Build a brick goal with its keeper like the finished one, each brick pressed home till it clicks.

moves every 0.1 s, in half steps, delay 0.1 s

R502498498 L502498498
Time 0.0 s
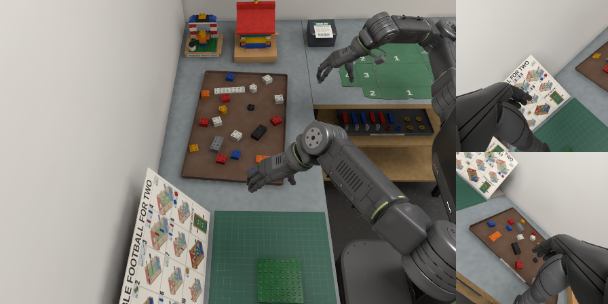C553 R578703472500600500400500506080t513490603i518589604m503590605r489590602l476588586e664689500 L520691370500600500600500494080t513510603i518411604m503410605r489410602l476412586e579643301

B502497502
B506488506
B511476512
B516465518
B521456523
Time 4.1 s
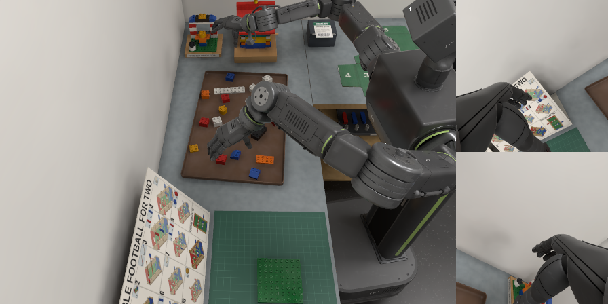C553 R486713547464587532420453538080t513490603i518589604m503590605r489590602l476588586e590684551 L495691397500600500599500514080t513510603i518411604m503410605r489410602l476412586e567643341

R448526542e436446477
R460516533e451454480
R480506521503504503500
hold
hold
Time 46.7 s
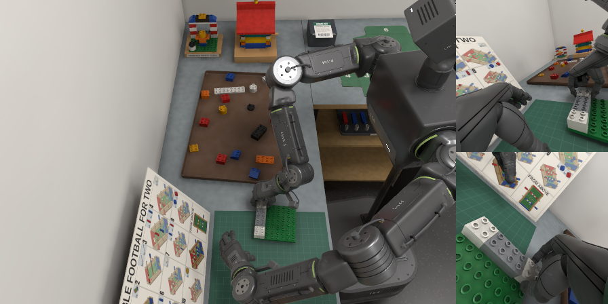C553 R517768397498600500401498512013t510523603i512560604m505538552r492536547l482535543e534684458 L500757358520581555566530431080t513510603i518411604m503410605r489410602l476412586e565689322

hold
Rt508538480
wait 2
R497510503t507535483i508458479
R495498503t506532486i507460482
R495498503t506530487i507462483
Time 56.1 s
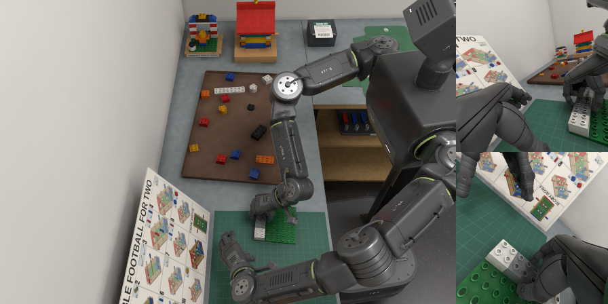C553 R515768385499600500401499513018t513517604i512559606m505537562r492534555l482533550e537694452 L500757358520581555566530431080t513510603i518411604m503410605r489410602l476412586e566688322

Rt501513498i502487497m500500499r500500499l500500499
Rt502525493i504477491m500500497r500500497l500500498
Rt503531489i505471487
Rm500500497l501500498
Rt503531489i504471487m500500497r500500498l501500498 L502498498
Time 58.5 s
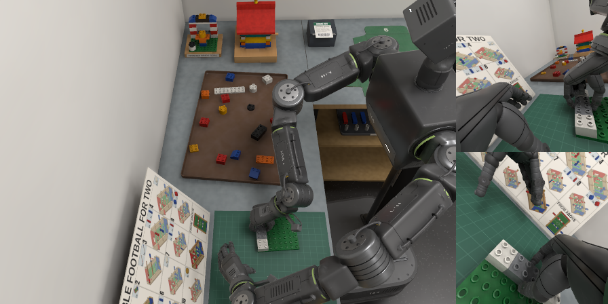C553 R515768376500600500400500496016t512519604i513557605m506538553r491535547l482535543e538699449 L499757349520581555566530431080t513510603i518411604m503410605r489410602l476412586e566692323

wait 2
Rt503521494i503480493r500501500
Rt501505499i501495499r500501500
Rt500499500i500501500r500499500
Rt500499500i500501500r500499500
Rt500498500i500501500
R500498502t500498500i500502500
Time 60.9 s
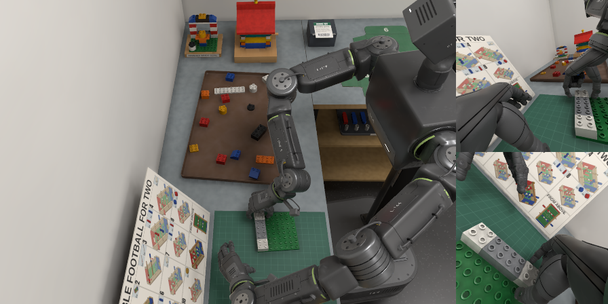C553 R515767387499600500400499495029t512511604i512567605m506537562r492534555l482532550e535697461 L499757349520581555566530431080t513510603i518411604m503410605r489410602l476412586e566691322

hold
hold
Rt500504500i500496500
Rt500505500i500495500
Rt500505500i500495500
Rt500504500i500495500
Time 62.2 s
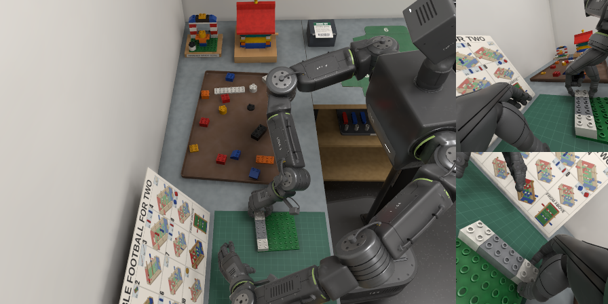C553 R515767388500600500400500495015t513519604i512557605m506537560r492534554l482533548e535697461 L499757349520581555566530431080t513510603i518411604m503410605r489410602l476412586e566691323

Rt503531489i505471488m500500497l501500498
Rr500500498
Rm500500497r500500498l500500498
Rt503530488r500500498l500500498
R501492504
R501488504i505471487m500500498r500500498l500500498e498484498
Re498482498
hold
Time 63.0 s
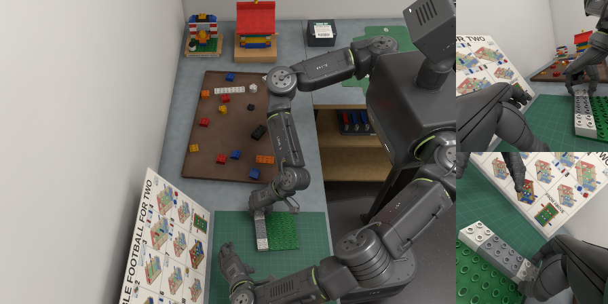C553 R514766388500600500400500495015t513520604i513558605m506537556r492533550l482533545e534696461 L499757349520581555566530431080t513510603i518411604m503410605r489410602l476412586e566691322

Ri505470487m500500498r500501499l500501499 L502496502
hold
hold
R502504502
R502508500m500501500r499501499l500501499e502496489
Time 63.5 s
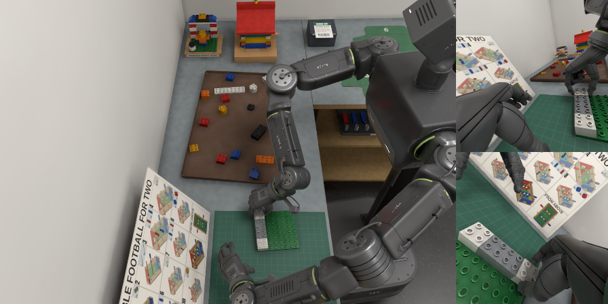C553 R514765388500600500400500495015t513520604i513558605m506537553r492534548l482534543e534695461 L499757349520581555566530431080t513510603i518411604m503410605r489410602l476412586e566691322

R500512502497500497500e501494494
R498510502494500493500e498488502
R497510505492500491500
R499514504494500491500
R499518504
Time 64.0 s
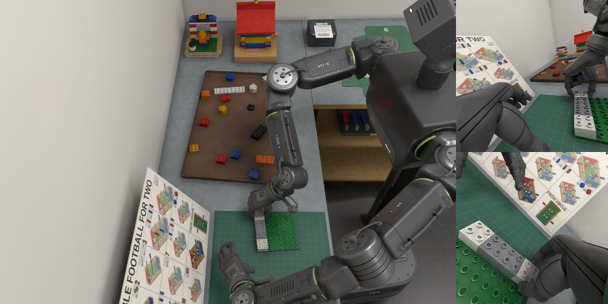C553 R514767388503600497400503495015t513520604i513557605m506538553r491535547l482535543e534693460 L500757349520581555566530431080t513510603i518411604m503410605r489410602l476412586e566691322

R501522504
hold
hold
R501516504
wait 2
R503508503t501516496i502485496
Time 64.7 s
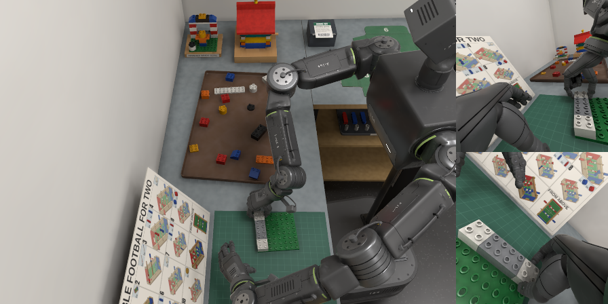C553 R514768388505600496400505495016t513519604i513557605m506538553r491535547l482535543e534694461 L500757349520581555566530431080t513510603i518411604m503410605r489410602l476412586e566692323

R503500503t500501500i500500501
R503496503t500499500i500501500
R502488508t500499500i500501500
R499470525t500499500i500501500
R498454549500502502500t500498500i500502500
R493456583500506502500t500492500i500509500m500499503r500499503l500499503e489458574
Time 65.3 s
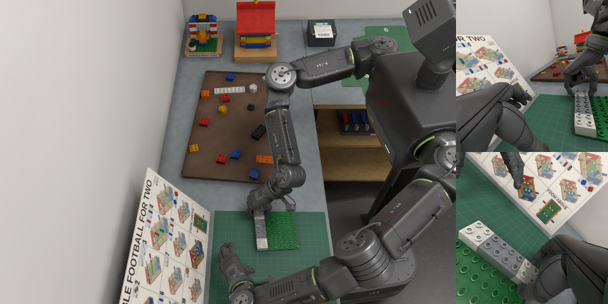C553 R514765390505600496400505495020t513516604i512559605m506538553r491535547l482535543e533691466 L499757349520581555566530431080t513510603i518411604m503410605r489410602l476412586e566691322

R490468608500508502500t500490500i500511500m500500505e492450588
R489478623500508500500t500493500r501498504l501498505e498442598
R489482629502508500500t500497500m499500505r500500505l500500503e506454603
R489484631502508500500m499499504r500500504l500500503e513466610
R489484631502508500500m500499504e522474612
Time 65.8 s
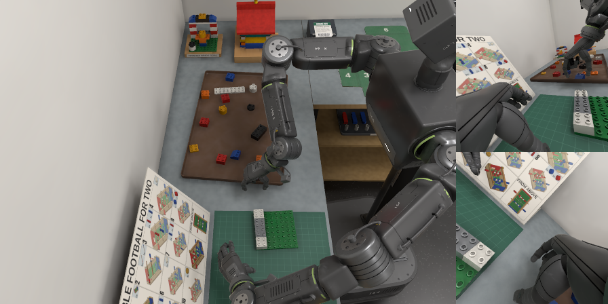C553 R511759411504600496400504500034t513507604i512570605m506538558r492533552l482533547e532682482 L499757349520581555566530431080t513510603i518411604m503410605r489410602l476412586e566691323

R489484629502508502500t500501500r500500502e529478608
R489484629502510502500l501500501e537482609
R489486629502510500500e547496615
R489486629502508500500e554498611
R489490631502508502500l500499501
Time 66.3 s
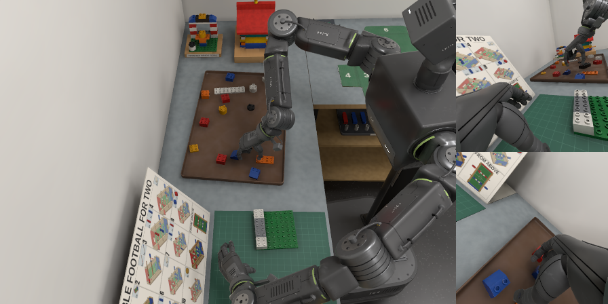C553 R508756439503600496400503506033t513508604i512570605m506537562r492534555l482533549e539677508 L499757349520581555566530431080t513510603i518411604m503410605r489410602l476412586e566692322

R489492629502508502500
R489494629502508502500
R488494627502508502500e582522589
R488496627502510502500e587528584
R489498629502510502500e587522571
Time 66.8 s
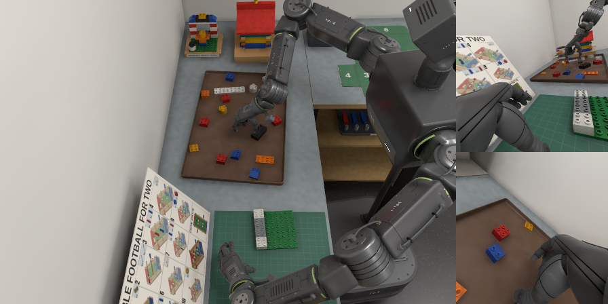C553 R505754468502600497401502512033t513508604i512570605m506537562r492534556l482533550e555679531 L499757349520581555566530431080t513510603i518411604m503410605r489410602l476412586e566691323

R489500629502510502500
R488504627502508500500
R488506625502508500500
R488506627502508502500
R488508627502508502500
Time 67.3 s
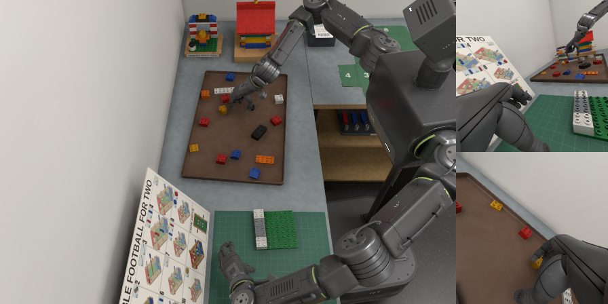C553 R502754497501600498402502519033t513508604i512570605m506537562r492534556l482533550e574683545 L499757349520581555566530431080t513510603i518411604m503410605r489410602l476412586e566692323

R488508627502508502500
R490510627502508502500
R490510627502510502500
R490510625502510502500
R488508625502508502500
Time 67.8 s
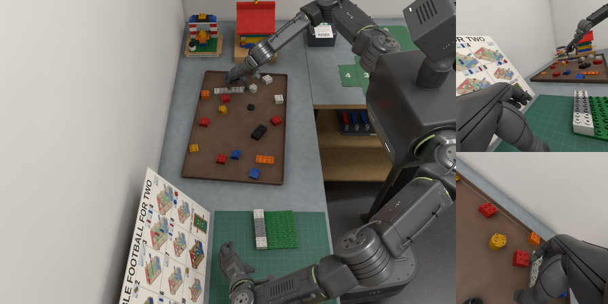C553 R499757528501600499403501526033t513508604i512570605m506537562r492534556l482533550e588686550 L499757350520581555566530431080t513510603i518411604m503410605r489410602l476412586e566692323

R489508619502508502500
R490508608502508502500
R492504586
R494502560
R499500533
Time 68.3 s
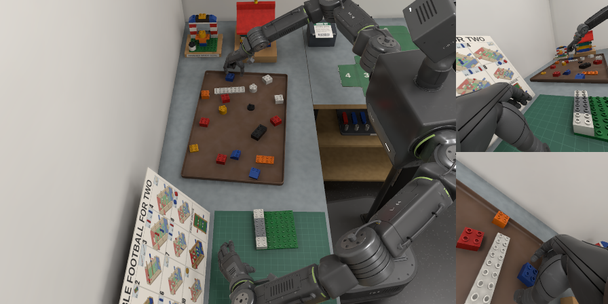C553 R496759551500600499405500530033t513508604i512570605m506537562r492534556l482533550e588687550 L499757350520581555566530431080t513510603i518411604m503410605r489410602l476412586e566692323

R501498514
hold
R502498500
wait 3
R503498495
R503498493
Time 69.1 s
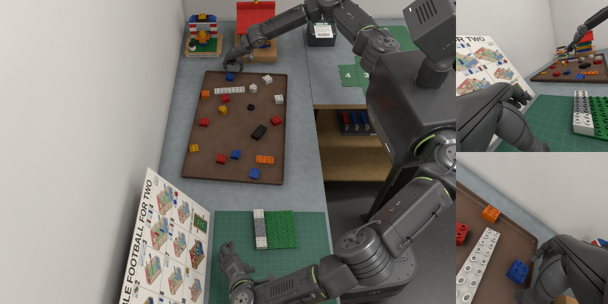C553 R496759555500600500405500531033t513508604i512570605m506537562r492534556l482533550e588687550 L499757350520581555566530431080t513510603i518411604m503410605r489410602l476412586e566692323

hold
hold
hold
R488516502t500502500i500498500
R477534507t500505500i500495500
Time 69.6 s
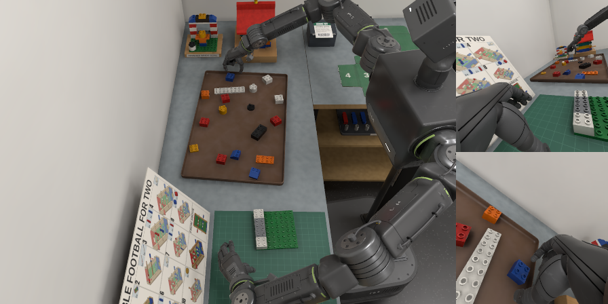C553 R496759555500600500405500531033t513508604i512570605m506537562r492534556l482533550e587687550 L499757350520581555566530431080t513510603i518411604m503410605r489410602l476412586e566692323

R477546507t500505500
R486544503t500505500i500495500
R496528501t500504500i500495500
Rt500504500i500495500
R502500500t500504500i500495500
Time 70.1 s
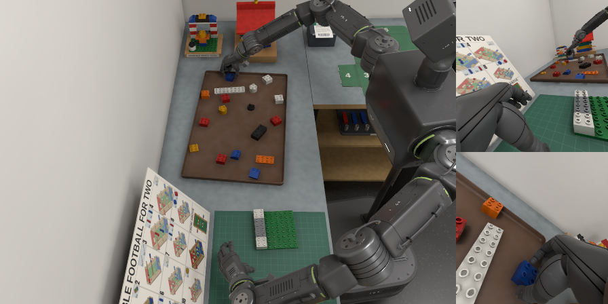C553 R492768556500600500405500531023t513515604i512563605m506537562r492534556l482533550e580688548 L499757350520581554566530431080t513510603i518411604m503410605r489410602l476412586e566691323

R502494500t500504500i500495500
R502468498t500504500i500495500
R504444491t500501500i500497500
R512446459t501510498i502489497m500500499r500500499l500500499
R520464422500496500500t502522494i504478493m500500497r500500497l501500498
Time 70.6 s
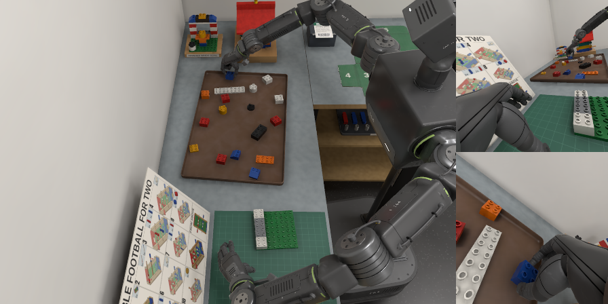C553 R492764556500600500405500531018t513517605i512559606m506537562r492534556l482533550e582687548 L499757350520581555566530431080t513510603i518411604m503410605r489410602l476412586e566692323

R524480393500494500500t503531488i505471487
R528484380500492500500t503530489i504472488m500500497l501501498
R528488373500494500500t503531488i504471487m500500497r500500498l501500498
R530486371500492500500t503530489r500500498
R530488371498492500500m500500497r500500498l500500498
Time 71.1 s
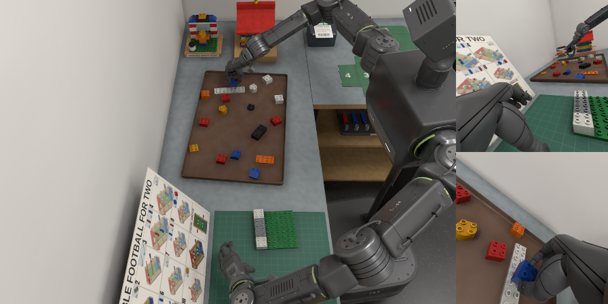C553 R497758534499600501404499527015t513519604i512557605m506537558r492534553l483533547e587687550 L499757350520581555566530431080t513510603i518411604m503410605r489410602l476412586e566692323

R528486373498492500500
R528488373498492498500m500500498r500500498l500500498
R528488373500492498500m500500498r500500498l500500498e449494482
R528488373500492500500e440494476
R530490373500492500500e430490468
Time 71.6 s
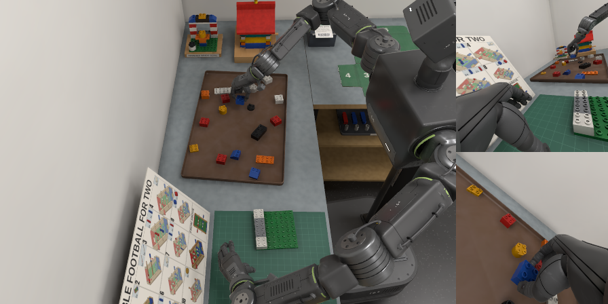C553 R503756503500600500402500521015t513519604i512557605m506537554r492533549l482533544e578686547 L499757350520581555566530431080t513510603i518411604m503410605r489410602l476412586e566692323

R530492373500492500500m500501499r500501499l500501499
R530494373500492498500
R528496373498492498500e410492443
R528496373498492500500e410492431
R529498375500492500500r500501499l500501499e408494422
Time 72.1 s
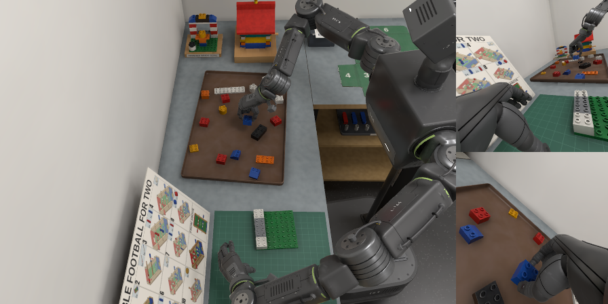C553 R509754477500600501401500516015t513519604i512557605m506538553r492534548l482534543e564685539 L499757349520581555566530431080t513510603i518411604m503410605r489410602l476412586e566692323

R530500373500492500500e408490405
R530504373500492500500e410478392
R530504373498492500500e414460373
R529506375500492500500r499501499e423448357
R529506375500492500500e436444344
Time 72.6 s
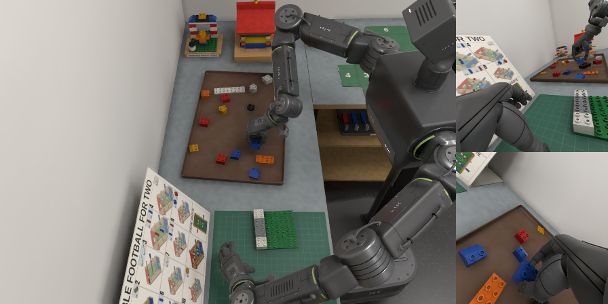C553 R516755446499600500400499509015t513519604i512557605m506538553r492535547l482535542e540679510 L499757349520581555566530431080t513510603i518411604m503410605r489410602l476412586e566691322

R529510375500492500500e452446334
R529510375498492500500e470450339
R529510375498492500500e484474348
R529512375500492498500e492502369
R529512375500492498500e499524382
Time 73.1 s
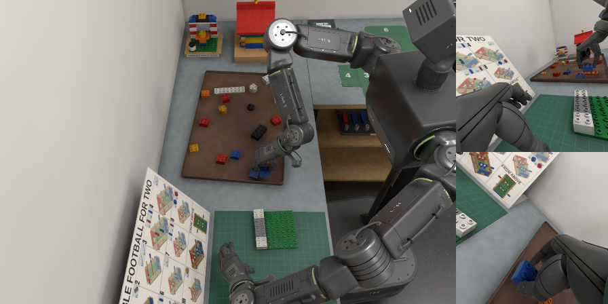C553 R521757421499600500400499504015t513519604i512557605m506538553r491536547l482535542e533670481 L499757349520581555566530431080t513510603i518411604m503410605r489410602l476412586e566691322

R529512377498492500500e507532388
R529514377498492500500e510546402
R529514377498492500500e511572418
R526514384498492500500e515584427 Le498508502
R523516399498494500500e520574432
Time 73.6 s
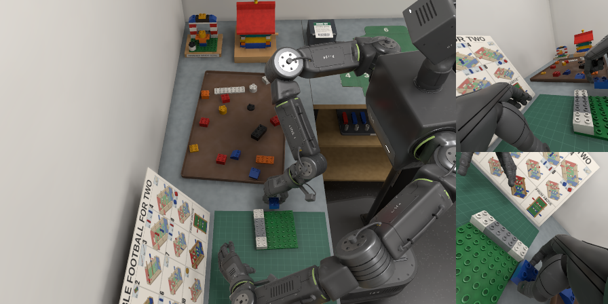C553 R528761390500600501400500498015t513519604i512557605m506538553r491536547l482535542e536682453 L500757349520581555566530431080t513510603i518411604m503410605r489410602l476412586e566692322

R519520424e521554444
R512524452e518542459
R506518478e510530479
hold
hold
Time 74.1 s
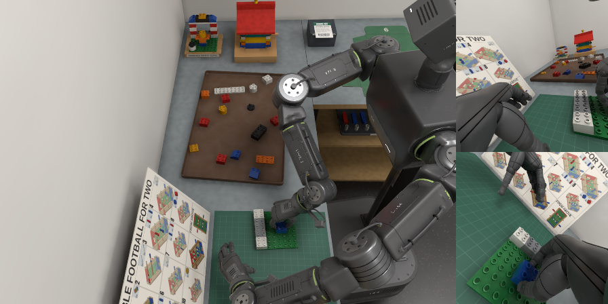C553 R531765376500600500400500496015t513519604i512557605m506538553r491536547l482535542e539691445 L499757349520581555566530431080t513510603i518411604m503410605r489410602l476412586e566692322

R500498502
hold
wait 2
R501500504
R501500506
hold
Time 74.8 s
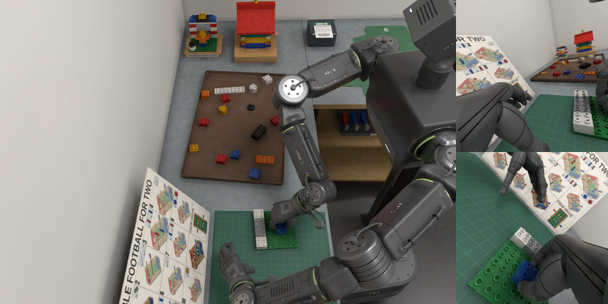C553 R531765376500600500400500496015t513519604i512557605m506538553r491536547l482535542e539691445 L499757349520581555566530431080t513510603i518411604m503410605r489410602l476412586e566692322

hold
hold
R501500506500498500500
R500502508
R500504508
R501506506
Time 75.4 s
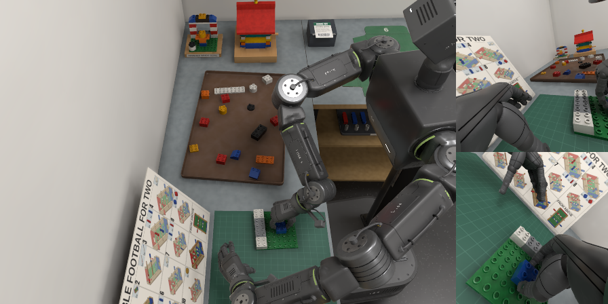C553 R530766377500600500400500495015t513519604i512557605m506538553r491536547l482535542e538691446 L499757349520581555566530431080t513510603i518411604m503410605r489410602l476412586e566692322

R503506503
R503506503502500500500
hold
hold
hold
